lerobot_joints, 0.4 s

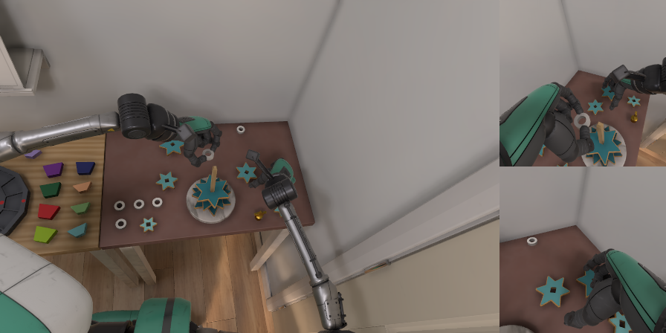R joints -34 80 50 119 57 -61 80, 527 -426 883, 28 30 -91, 71 -70 -1, 55, tips 15 -1 125, 15 94 125, 6 44 74, -10 40 66, -21 39 60. L joints 116 -2 -81 73 -90 60 -127, 488 -265 1032, -25 -35 -90, -82 57 1, 11, tips 17 -28 107, 18 -63 108, 6 -45 63, -11 -43 56, -22 -42 51. Torso joints 155. Base. Camera 103 -249 1667, 49 -15 -86, -3 -99 15
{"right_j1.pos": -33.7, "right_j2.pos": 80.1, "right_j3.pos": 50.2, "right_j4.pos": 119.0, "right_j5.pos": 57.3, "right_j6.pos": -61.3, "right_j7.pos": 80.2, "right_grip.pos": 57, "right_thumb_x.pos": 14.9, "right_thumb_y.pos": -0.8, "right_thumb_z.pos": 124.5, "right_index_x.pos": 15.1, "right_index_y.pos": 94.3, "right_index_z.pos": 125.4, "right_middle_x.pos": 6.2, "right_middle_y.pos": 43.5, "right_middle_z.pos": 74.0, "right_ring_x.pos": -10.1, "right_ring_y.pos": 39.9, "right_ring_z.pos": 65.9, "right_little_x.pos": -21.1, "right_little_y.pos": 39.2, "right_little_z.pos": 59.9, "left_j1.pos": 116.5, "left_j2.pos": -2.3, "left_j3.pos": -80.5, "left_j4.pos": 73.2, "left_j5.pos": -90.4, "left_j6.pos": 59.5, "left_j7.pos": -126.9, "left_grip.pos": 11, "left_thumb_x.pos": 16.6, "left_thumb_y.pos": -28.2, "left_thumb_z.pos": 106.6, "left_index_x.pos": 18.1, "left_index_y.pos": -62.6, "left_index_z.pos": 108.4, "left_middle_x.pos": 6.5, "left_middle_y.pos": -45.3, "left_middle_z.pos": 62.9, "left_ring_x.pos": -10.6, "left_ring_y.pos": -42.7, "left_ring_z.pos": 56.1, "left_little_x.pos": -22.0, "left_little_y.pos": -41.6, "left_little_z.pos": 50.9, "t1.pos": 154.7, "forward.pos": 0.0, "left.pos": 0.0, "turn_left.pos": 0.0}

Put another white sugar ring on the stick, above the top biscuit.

{"right_j1.pos": -34.5, "right_j2.pos": 90.7, "right_j3.pos": 44.4, "right_j4.pos": 115.9, "right_j5.pos": 46.7, "right_j6.pos": -73.4, "right_j7.pos": 114.3, "right_grip.pos": 57, "right_thumb_x.pos": 15.5, "right_thumb_y.pos": -1.6, "right_thumb_z.pos": 124.6, "right_index_x.pos": 15.2, "right_index_y.pos": 94.8, "right_index_z.pos": 125.3, "right_middle_x.pos": 6.2, "right_middle_y.pos": 43.6, "right_middle_z.pos": 73.8, "right_ring_x.pos": -10.1, "right_ring_y.pos": 39.9, "right_ring_z.pos": 66.0, "right_little_x.pos": -21.5, "right_little_y.pos": 39.2, "right_little_z.pos": 59.2, "left_j1.pos": 116.5, "left_j2.pos": -2.2, "left_j3.pos": -80.5, "left_j4.pos": 73.2, "left_j5.pos": -90.4, "left_j6.pos": 59.5, "left_j7.pos": -127.0, "left_grip.pos": 0, "left_thumb_x.pos": 16.0, "left_thumb_y.pos": -31.2, "left_thumb_z.pos": 104.0, "left_index_x.pos": 19.9, "left_index_y.pos": -53.3, "left_index_z.pos": 104.2, "left_middle_x.pos": 6.5, "left_middle_y.pos": -44.9, "left_middle_z.pos": 62.9, "left_ring_x.pos": -10.8, "left_ring_y.pos": -43.0, "left_ring_z.pos": 56.0, "left_little_x.pos": -21.6, "left_little_y.pos": -41.6, "left_little_z.pos": 50.8, "t1.pos": 154.7, "forward.pos": 0.1, "left.pos": 0.0, "turn_left.pos": 0.0}
